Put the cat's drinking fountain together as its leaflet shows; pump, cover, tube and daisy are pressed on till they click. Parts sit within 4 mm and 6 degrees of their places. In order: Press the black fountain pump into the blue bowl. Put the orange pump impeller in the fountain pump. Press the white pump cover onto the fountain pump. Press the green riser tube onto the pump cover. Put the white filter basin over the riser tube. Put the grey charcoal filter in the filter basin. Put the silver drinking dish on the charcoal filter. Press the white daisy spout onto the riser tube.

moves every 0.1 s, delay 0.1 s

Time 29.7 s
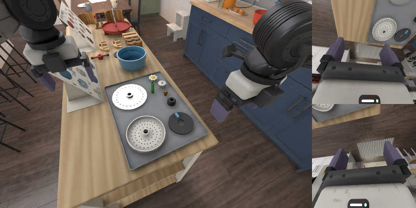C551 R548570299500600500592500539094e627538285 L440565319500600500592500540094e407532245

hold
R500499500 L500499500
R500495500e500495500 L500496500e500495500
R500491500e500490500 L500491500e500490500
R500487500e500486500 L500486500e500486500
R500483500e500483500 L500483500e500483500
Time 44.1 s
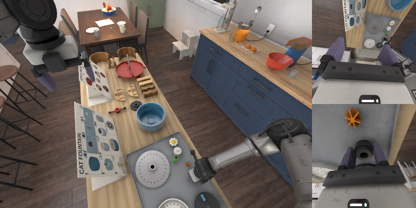C551 R553708287500600500592500539048e612606299 L440565319500600500592500540094e407532245

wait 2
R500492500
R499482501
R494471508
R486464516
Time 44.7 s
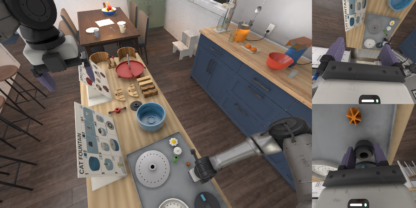C551 R553704287500600500592500539048e614604299 L440565319500600500592500540094e407532245

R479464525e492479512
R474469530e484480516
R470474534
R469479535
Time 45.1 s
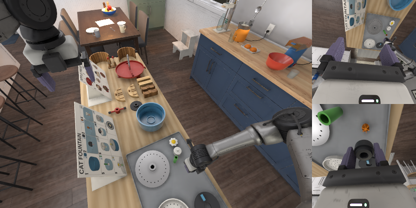C551 R545689297500600500592500539048e611595303 L440565319500600500592500540094e407532245

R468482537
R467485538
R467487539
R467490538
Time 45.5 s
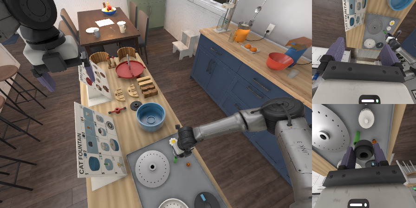C551 R530681313500600500592500539048e599591310 L440565319500600500592500540094e407532245

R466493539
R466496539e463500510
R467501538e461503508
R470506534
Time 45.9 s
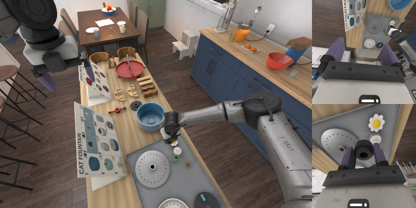C551 R515678330500600499592500539048e584591314 L440565319500600500592500540094e407532245

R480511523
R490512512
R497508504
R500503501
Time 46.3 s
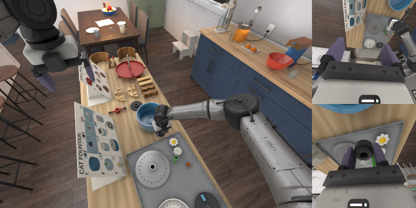C551 R506681341500600499592500539048e572595315 L440565319500600500592500540094e407532245

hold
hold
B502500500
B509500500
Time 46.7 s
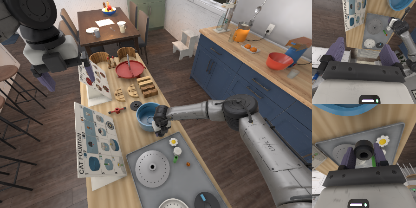C551 R505682341500600500592500539048e571595315 L440565319500600500592500540094e407532245

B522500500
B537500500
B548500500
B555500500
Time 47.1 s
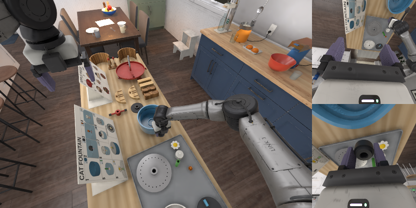C551 R506682340500600500592500539048e572595315 L440566319500600500592500540094e407532246

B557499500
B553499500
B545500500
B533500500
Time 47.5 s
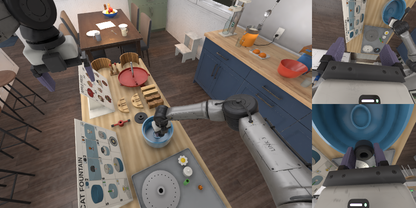C551 R506682341500600500592500539048e572595315 L440565319500600500592500540094e407533245

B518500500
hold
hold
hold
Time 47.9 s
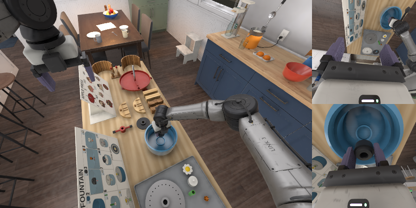C551 R505682341500600500592500539048e572595315 L439565319500600500592500540094e407532245

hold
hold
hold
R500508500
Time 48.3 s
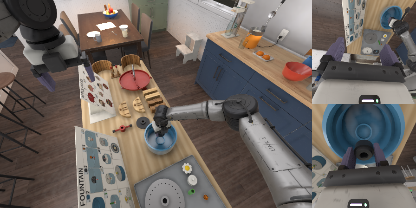C551 R506682341500600500592500539048e572595315 L440565319500600500592500540094e407532245

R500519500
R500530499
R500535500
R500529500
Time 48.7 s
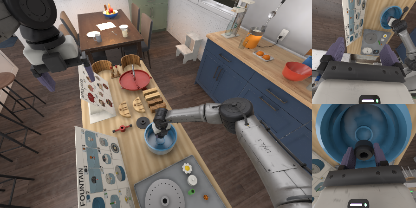C551 R506690341500600500592500539048e569600314 L440565319500600500592500540094e407532245

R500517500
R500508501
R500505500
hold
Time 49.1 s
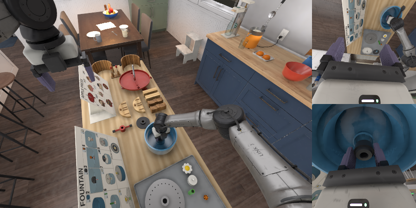C551 R506699341500600500592500539048e566606312 L440565319500600500592500540094e407532245

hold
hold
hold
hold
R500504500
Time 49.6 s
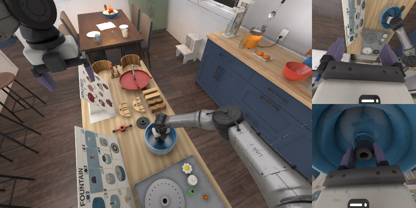C551 R506700341500600500592500539048e566606312 L440565319500600500592500540094e407532245

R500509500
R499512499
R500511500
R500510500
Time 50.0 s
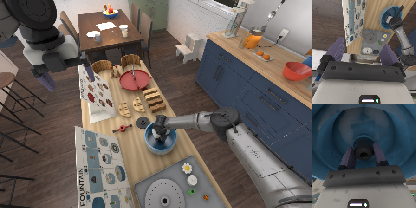C551 R505704341500600500592500539048e564608311 L439565319500600500592500540094e407532245

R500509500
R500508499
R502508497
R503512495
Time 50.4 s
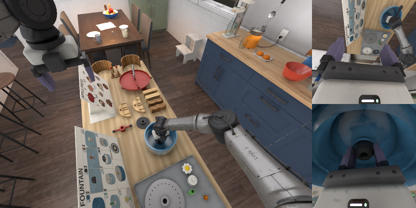C551 R505706341500600500592500539048e563611310 L440565319500600500592500540094e407532245

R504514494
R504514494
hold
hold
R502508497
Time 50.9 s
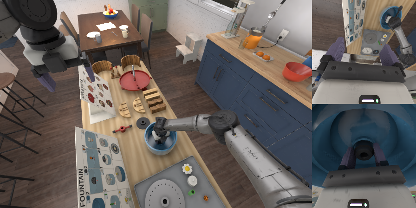C551 R505707340500600500592500539048e563611310 L440565319500600500592500540094e407533245

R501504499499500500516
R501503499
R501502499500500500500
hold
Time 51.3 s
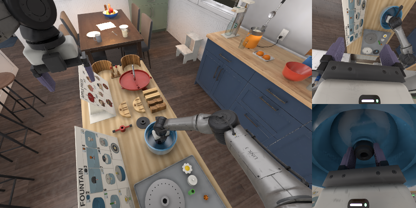C551 R505706341500600500592500539048e563611310 L439565319500600500592500540094e407532245

hold
hold
hold
hold
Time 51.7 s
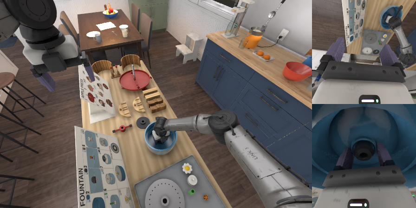C551 R506707340500600500592500539064e563611310 L440565319500600500592500540094e407532245

R500492500
R501481499
R505467495
R509457488
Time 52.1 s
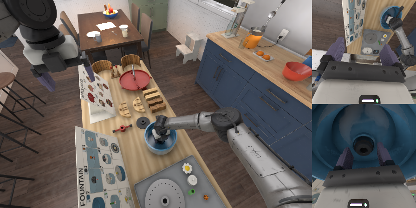C551 R506701340500600500592500539064e565609311 L440565319500600500592500540094e407532245

R516457478
R522462469500500500476e538471503
R527469462e540474499
R529474460e537479496
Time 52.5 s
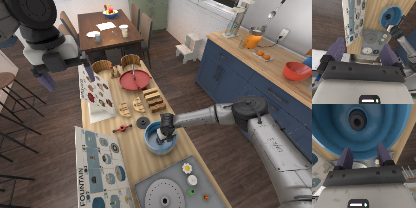C551 R514683329500600501592500539064e580595314 L440565319500600500592500540094e407532245

R531479457e538486492
R532483456e537491489
R532488456499500499500e535493488
R531491456e534497486
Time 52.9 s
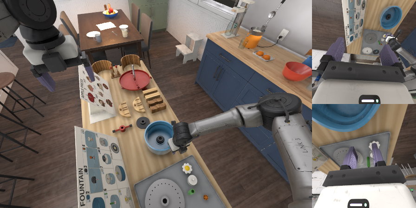C551 R528674311500600501592500539040e597588311 L440565319500600500592500540094e407532245

R532495454e534500484
R533499454499500500500e531501483
R532504456
R532508456
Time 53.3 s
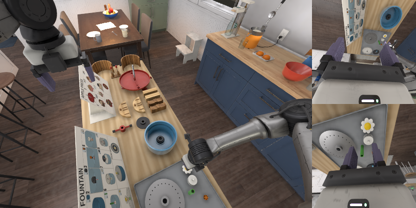C551 R542673291500600500592500539040e612588304 L440565319500600500592500540094e407532245

R531515456
R530521458e525519476
R526529464e518523478
R522537469e512526480
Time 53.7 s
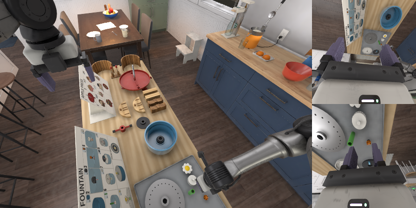C551 R556680272500600500592500539040e623594295 L439565319500600500592500540094e407532245

R515540479e504526486
R510539486
R505529494
R502518498
